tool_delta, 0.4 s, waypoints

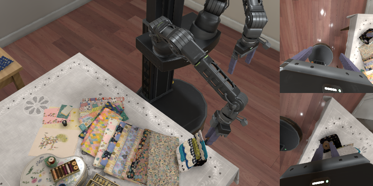R 322 1166 699, -29 95 -10, 1 -10 -100, 26. L 477 977 992, 0 100 0, -81 0 -58, 110. Camera 1295, 0 77 64, 100 0 0

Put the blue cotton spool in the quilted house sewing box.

R489525520497500485498 L499500500
